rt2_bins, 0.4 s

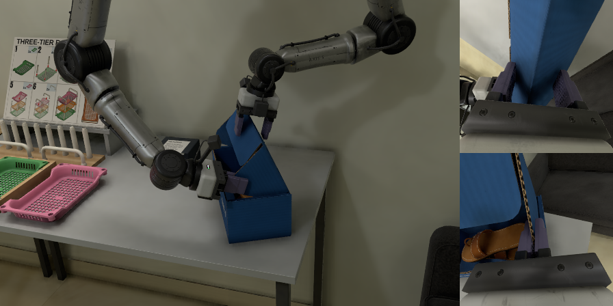R 101 -37 155, 4 94 -33, 100 -4 0, 2. L -45 22 223, -1 -24 -97, 4 97 -24, 60. Base. Camera 1073 -208 712, -89 14 -43, 18 98 -5

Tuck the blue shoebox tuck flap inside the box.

0 128 128 128 127 128 129 178 128 128 128 128 128 128 94 128 128 128
